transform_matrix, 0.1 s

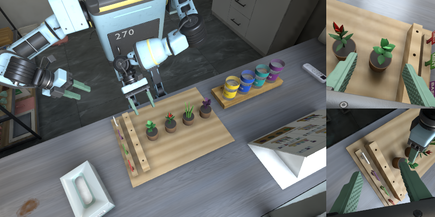R 367 -313 284, 0 58 -81, 25 79 56, 56. L 458 -104 161, 74 7 -67, 9 -100 0, 68. Base. Camera 960 -186 841, -56 18 -81, 40 91 -7
right matrix: -0.969 0.249 0.003 0.367 0.204 0.788 0.581 -0.313 0.142 0.563 -0.814 0.284; gripper: 0.056
left matrix: 0.671 0.090 0.736 0.458 0.060 -0.996 0.066 -0.104 0.739 0.000 -0.673 0.161; gripper: 0.068
base: 0.000 0.000 0.000

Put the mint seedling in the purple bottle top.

left matrix: 0.668 0.072 0.741 0.465 0.054 -0.997 0.049 -0.108 0.743 0.007 -0.670 0.154
